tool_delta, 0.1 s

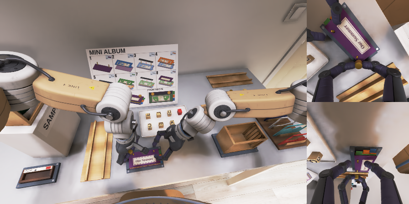R 11 563 211, -57 82 -9, 15 0 -99, 31, tips 0 -24 146, 0 23 147. L -90 566 201, 0 100 0, -49 0 -87, 12, tips 0 16 130, 0 -12 130. Base. Camera 604, 0 77 63, 100 0 0

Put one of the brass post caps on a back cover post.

R499500501500500500501t500500500i500500500 L499498500500500500488t500496498i500508496 B500500500
